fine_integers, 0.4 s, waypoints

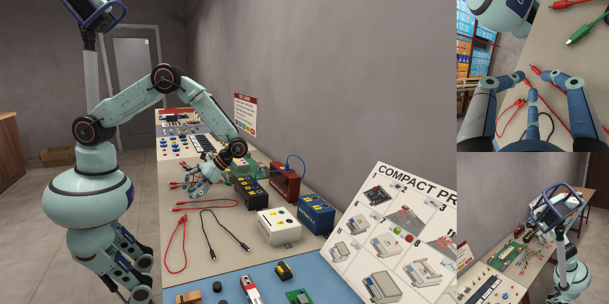R 316 -202 60, -73 15 -67, 66 -9 -74, 31, tips 0 -24 147, 21 12 147, -20 12 147. Base. Camera 242 -1034 499, 25 91 -33, 96 -27 -1
31605,-20246,5986,-18195,-15637,6594,3142,0,-2376,14670,2065,1204,14658,-2018,1199,14678,0,0,0

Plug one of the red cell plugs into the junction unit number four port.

31836,-20208,5407,-17620,-15079,7664,3192,0,-2356,14639,2077,1176,14648,-2033,1248,14667,57,52,-3
